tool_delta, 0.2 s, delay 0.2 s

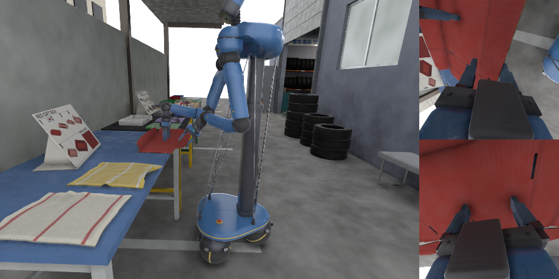R -303 417 1577, -1 100 0, 3 0 100, 93. L -163 408 1448, -64 77 2, 77 64 -2, 53. Base. Camera 1232, 1 26 97, 100 -3 0

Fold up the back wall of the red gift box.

R499501512499500500501 L499478490500500500499
